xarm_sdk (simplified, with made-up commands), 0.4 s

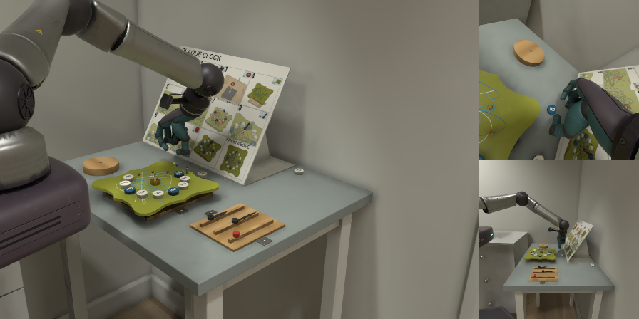R 621 208 37, -1 -1 -100, 12 99 -1, 21, tips 16 22 106, 17 72 108, 6 44 74, -10 41 66, -22 39 59. Base. Camera -263 -646 507, 75 55 -37, 59 -81 2
arm.set_servo_cartesian([620.9, 207.5, 37.2, -179.5, -0.7, 173.1])
arm.set_gripper_position(186)
arm.move_thumb(16.3, 21.8, 106.2)
arm.move_index(16.7, 71.8, 107.8)
arm.move_middle(6.5, 43.8, 74.1)
arm.move_ring(-9.6, 40.5, 65.7)
arm.move_little(-21.6, 39.4, 59.2)
base.move(0.0, 0.0, 0.0)

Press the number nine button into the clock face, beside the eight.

arm.set_servo_cartesian([624.9, 212.2, 22.6, -180.1, -0.4, 170.7])
arm.set_gripper_position(183)
arm.move_thumb(16.3, 21.7, 106.2)
arm.move_index(16.8, 71.3, 107.7)
arm.move_middle(6.5, 43.8, 74.2)
arm.move_ring(-9.6, 40.4, 64.9)
arm.move_little(-21.5, 39.4, 59.3)
base.move(0.0, -0.2, 0.0)
